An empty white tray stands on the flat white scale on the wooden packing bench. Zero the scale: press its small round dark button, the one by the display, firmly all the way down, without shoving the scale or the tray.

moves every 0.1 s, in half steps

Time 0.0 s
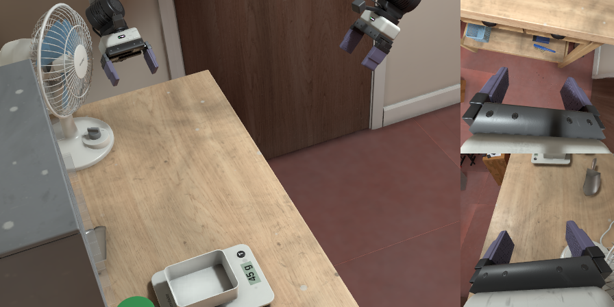C541 R412747605540557429417489445094e376686710 L545749610440572466460510591094e560706707

R500500500500500500460
R513498493500500500460
R534492480502502500460
R559484464504504500500
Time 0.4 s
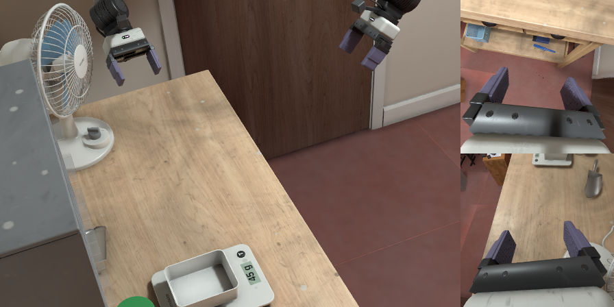C541 R417746602540558429417490445082e381689710 L545749610440572466460510591094e560706707

R575476448504504500460
R580468438504506500460
R578464432504506500460e606554453
R573458428506506499460e593546442
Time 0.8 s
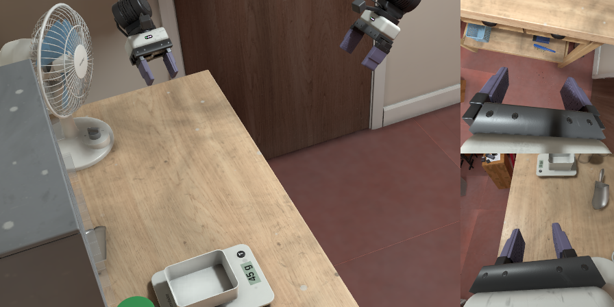C541 R431741591538560429415492448051e403701704 L545749611440572466460510591094e560706707

R567454425506506499460e585538431
R563450423504506500460e581532425
R558450422504504500467e572526418
R552446418506504499500e565520411
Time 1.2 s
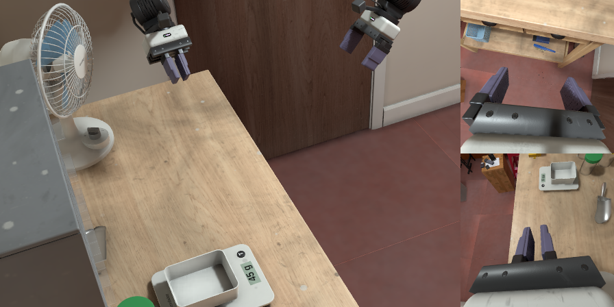C541 R446729573535562430413494451010e420708689 L545749611440572466460510591094e560706707

R546444415506506499500e559514404
R544446415506506499500e554508402
R540448414504506502500e572500400
R537448410504506502500e580490397
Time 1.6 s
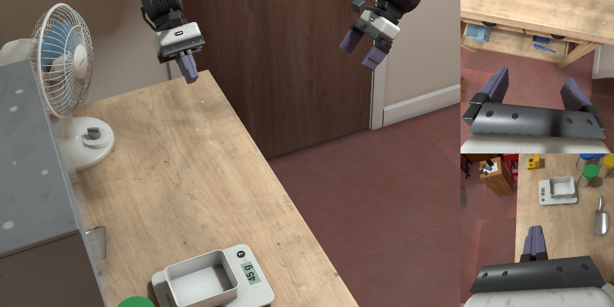C541 R454718555532565431411496455000e433710668 L545749610440572466460510591094e560706707

R537450408506506499500
R533452406506506499500
R531454404504506500500
R530460402504506500500e526466397
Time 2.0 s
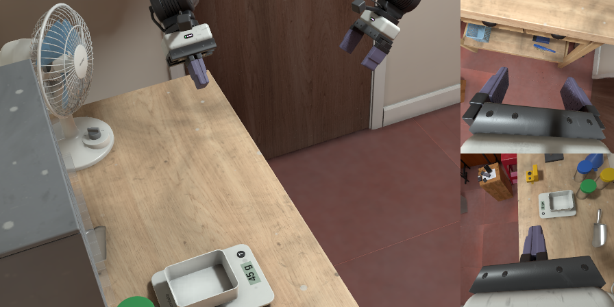C541 R461709535530567432409498458000e445705647 L545749610440572466460510591094e560706707

R528466401506506499500e520460397
R525474405504506500500e533454408
R524482415504506500500e544450423
R520494438e533460444
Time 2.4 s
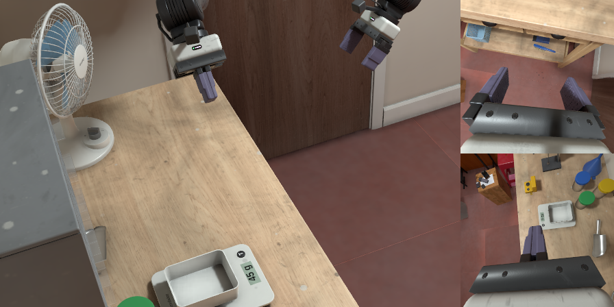C541 R467704516527570434408500462000e451696627 L545749611440572466460510591094e560706707

R514498458502502500500
R504502479
hold
hold
hold
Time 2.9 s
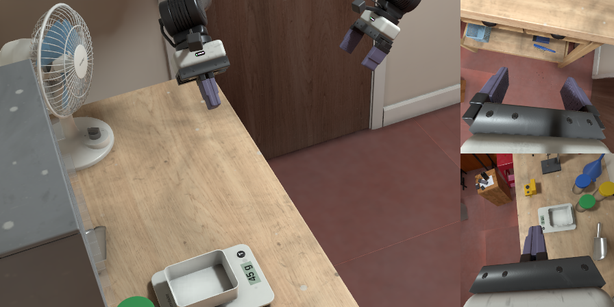C541 R468704512527570434407500462000e453692622 L545749611440572466460510591094e560706707

hold
hold
R500504500 L500504500
R500512500e500512498 L500514500e500514500
R500524500e500524498 L500524500e500526500
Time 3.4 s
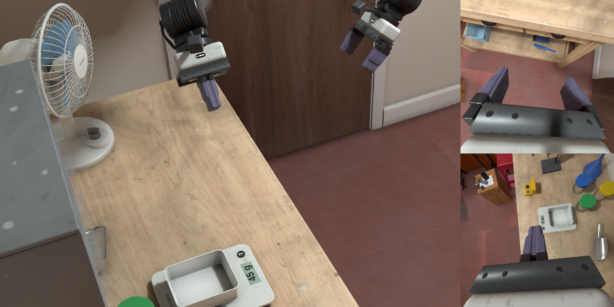C541 R468705512527570434407500462000e453693622 L545750610440572466460510591094e560707707

R500532500e500534498 L500532500e500536500
R500538500e500538500 L500538500e500538500
R500546500e500542500 L500546500e500542500
R500556502e498546502 L500554500e498544498
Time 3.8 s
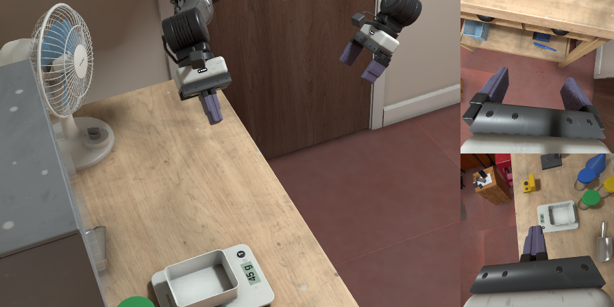C541 R468713512527570434407500462000e453701622 L545758610440572466460510591094e560715706

R500552500e498546502 L500552500e498544498
R500546500e500544500 L500546500e500544500
R500540500e502542498 L500540500e500544502
R502542500e500544500 L500542500e500544500
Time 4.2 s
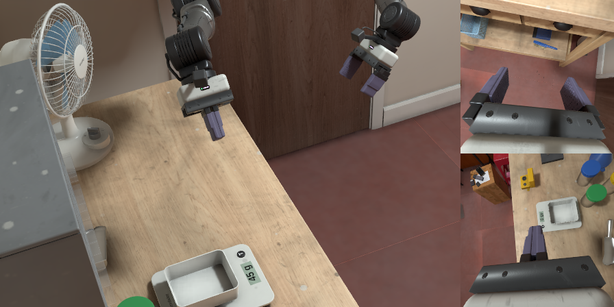C541 R468724512527570434407500462000e453710622 L545769610440572466460510591094e559724706

R500544500e500544500 L500544500e500544500
R500546500e500544500 L498546500e500544500
R500544500e500544500 L500542500e500544500
R500544500e500544500 L500544500e500544500
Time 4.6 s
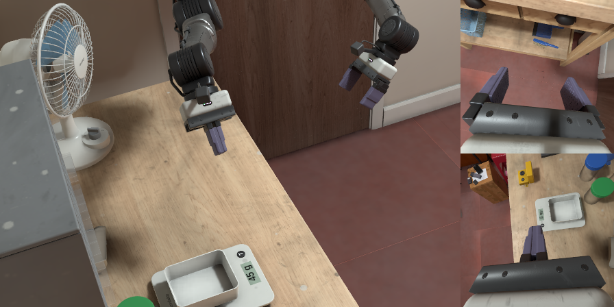C541 R468734512527570434407500462000e453719622 L545778610440572466460510591094e559733706

R500542500e500544498 L500542500e500544500
R500544500e500544500 L500544500e500544500
R500542500e500544500 L500542500e500544500
R500546500e500544500 L500546500e500544500
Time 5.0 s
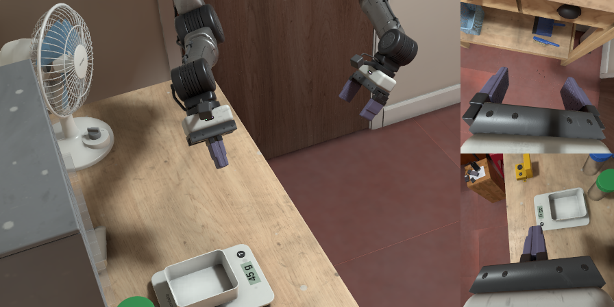C541 R468743512527570434407500462000e453728622 L545788610440572466460510591094e559742706

R500542500e500544500 L500542500e500544500
R500544500e500544500 L500544500e500544500
R500544500e500544500 L500544500e500544500
R500546500e500544500 L500546500e500544500
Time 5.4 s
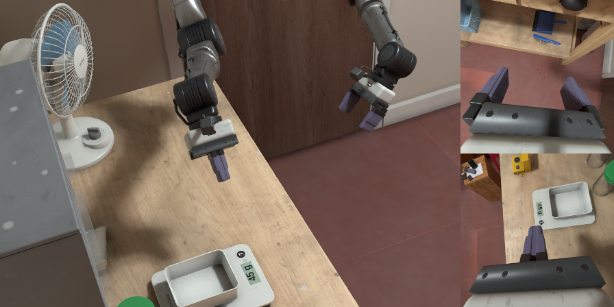C541 R468752512527570434407500462000e453738622 L545797610440572466460510591094e559751706

R500544500e500544500 L500544500e500544500
R500542500e500544500 L500542500e500544500
R500542500e500544500 L500542500e500544500
R500542500e500544500 L500542500e500544500
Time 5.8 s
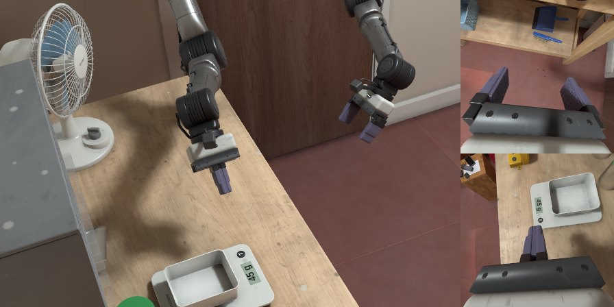C541 R468760512527570434407500462000e453747622 L545805610440572466460510591094e559761706

R500544500e500544500 L500544500e500544500
R500544500e500544500 L500544500e500544500
R500544500e500544500 L500544500e500544500
R500538500e502542498 L500538500e502544502
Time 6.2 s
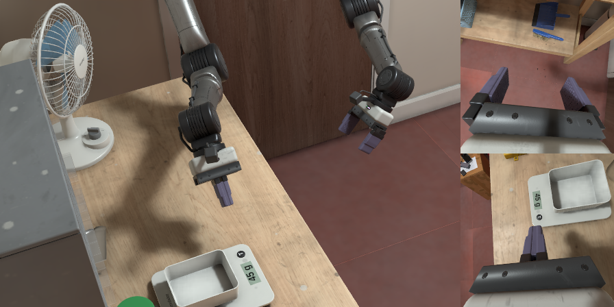C541 R468770512527570434407500462000e453756622 L545815610440572466460510591094e559770706

R500530500e502542496 L500530500e502544502
R500520500e502530498 L500522500e502532502
R500512500e500516498 L500514500e500516502
L500504500
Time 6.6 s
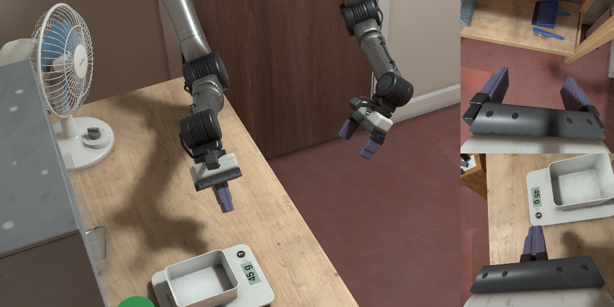C541 R468773512527570434407500462000e453762622 L545819611440572466460510591094e560776707

hold
hold
hold
R504512483
R513524467
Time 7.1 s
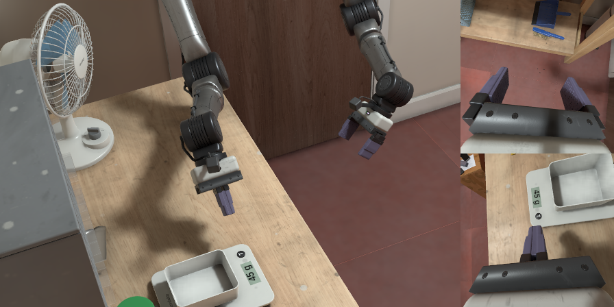C541 R468775510527570434407500462000e453762621 L545819611440572466460510591094e560776707

R519532450
R521534446
R517534448
R514532456
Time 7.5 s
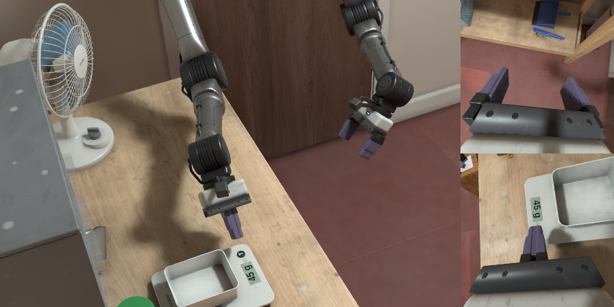C541 R472782501527570434407500462000e452756613 L545819610440572466460510591094e560776707

R511530469e507470471
R506526483502502500500e510478481
R505524493e505490491
R500524498500500502500e498498496
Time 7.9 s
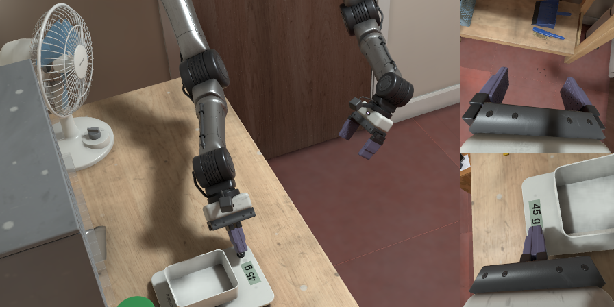C541 R474788496526571434407501463000e453751608 L545819610440572466460510591094e560776707

R498524500
R500522500
R500520502
hold
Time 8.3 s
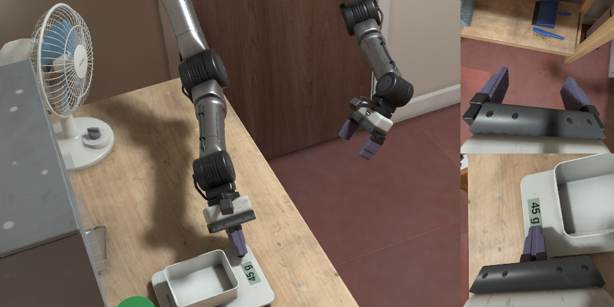C541 R474789496526570434407500463000e453751608 L545819610440572466460510591094e560776707

hold
hold
R500498502502500500540
R500476502502500500540
R497446508500500500540
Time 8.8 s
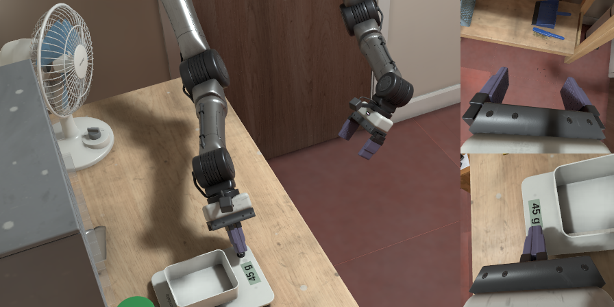C541 R473786497526571435407500463000e454751608 L545819611440572466460510591094e560776707

R494428517500500500540
R487422533500500500540
R479424550500500500540
R474428565500500500540e511530545
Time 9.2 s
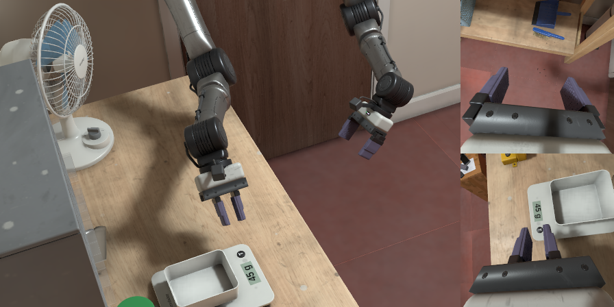C541 R470770505526571434407500463027e457754614 L545819610440572466460510591094e560776707

R471432571500500500540e506530544
R473440569500500500540
R476452561500500500540
R482466544500500500540
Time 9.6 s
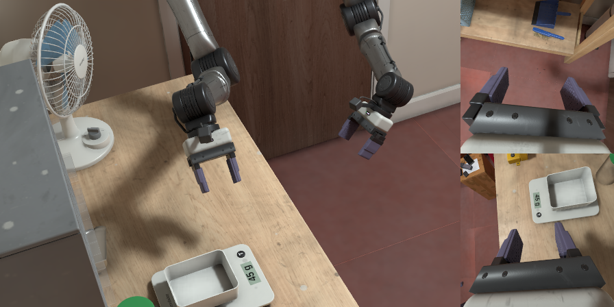C541 R465759518526570434407500463063e459759622 L545819610440572466460510591094e560776707

R487476529500500500535
R493488515
hold
R500500502
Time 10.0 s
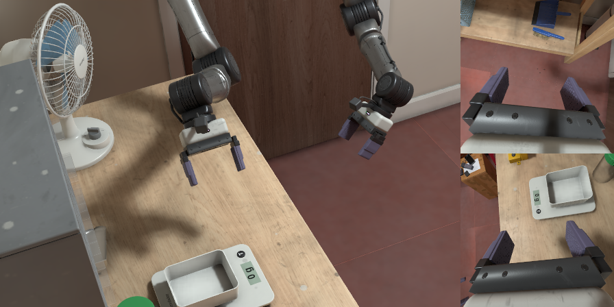C541 R464756521526570434407500463094e460760624 L545819610440572466460510591094e560776707

hold
R500500500
hold
hold
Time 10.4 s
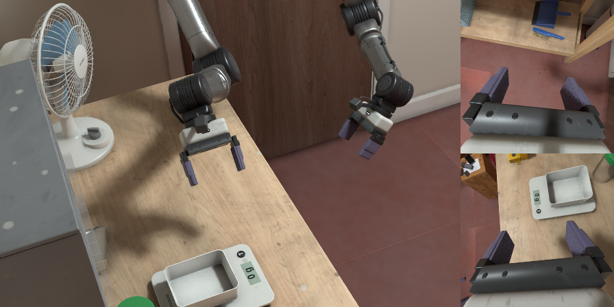C541 R464756521526570434407500463094e460760624 L545819610440572466460510591094e560776707

hold
hold
hold
hold
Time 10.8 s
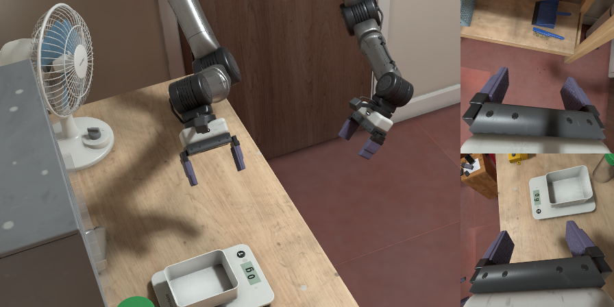C541 R464756521526570434407500463094e460760624 L545819610440572466460510591094e560776707

done
